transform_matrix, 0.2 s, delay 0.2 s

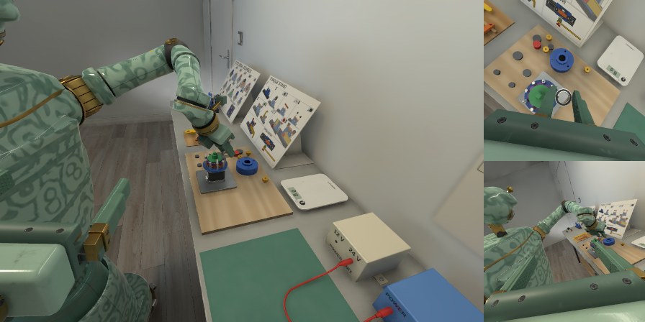R 394 -153 1156, -20 98 -7, 97 19 -13, 110. L 517 259 973, 34 42 -84, 78 -62 1, 31. Camera 599 -321 1322, -5 83 -55, 100 9 5
right matrix: 0.109 0.975 -0.196 0.394 0.097 0.186 0.978 -0.153 0.989 -0.126 -0.074 1.156; gripper: 0.110
left matrix: 0.523 0.781 0.341 0.517 0.659 -0.625 0.419 0.259 0.541 0.005 -0.841 0.973; gripper: 0.031

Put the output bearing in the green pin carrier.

right matrix: 0.109 0.975 -0.195 0.394 0.098 0.185 0.978 -0.153 0.989 -0.125 -0.075 1.156
left matrix: 0.506 0.800 0.322 0.478 0.673 -0.600 0.433 0.284 0.539 -0.003 -0.842 0.968; gripper: 0.020
